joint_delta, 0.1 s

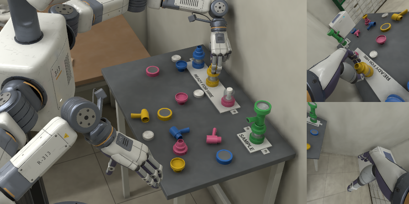R joints 114 88 -83 135 86 -86 47, 401 -330 318, 0 0 -100, 100 0 0, 96, tips 15 -12 123, 21 106 124, 4 106 125, -13 107 122, -28 104 102. L joints 78 59 -87 55 129 -78 -89, 578 434 89, -2 -3 -100, -21 98 -3, 40, tips 15 -18 124, 23 -73 126, 6 -73 125, -10 -42 56, -22 -41 51. Torso joints 736. Base. Camera 561 -1046 1186, -11 74 -66, 99 14 -1

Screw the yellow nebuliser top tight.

R500501500501500500500500 L489584498646461678719505t500501500i499496499m500497500r500501505l501501505 B500500500
